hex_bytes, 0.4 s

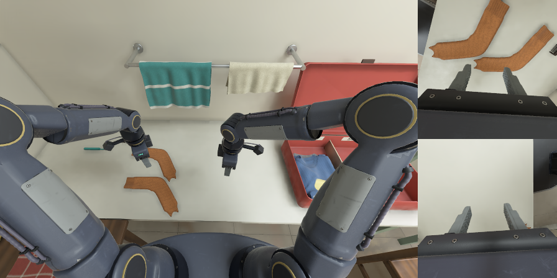R 76 590 358, -1 100 4, -18 4 -98, 61. L -255 594 396, 0 100 4, -41 -4 91, 61. Base. Head 0 50. Camera 777, 0 77 64, 100 0 0

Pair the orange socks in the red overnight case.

3CD7CB8EE7CC8045BF8168BEA599168248254E080E800800800800800
